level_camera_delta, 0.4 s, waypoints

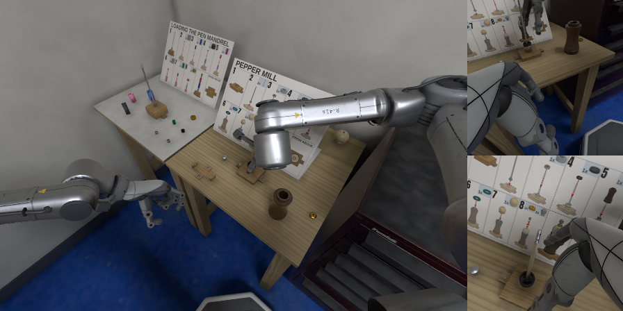R 82 516 432, -27 94 22, 62 0 79, 104, tips 9 -9 133, 26 111 135, 7 112 135, -11 44 71. L -180 562 250, 32 88 -36, -74 0 -67, 27, tips 15 -21 122, 17 -81 123, 7 -47 80, -11 -43 71. Base. Camera 625, 0 76 65, 100 0 0

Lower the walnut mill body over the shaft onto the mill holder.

R518487474500472501467t503518501i500482501m500481500r500500500 L500500500500500500501t500501500i500500500m500500500r500500500 B500500500
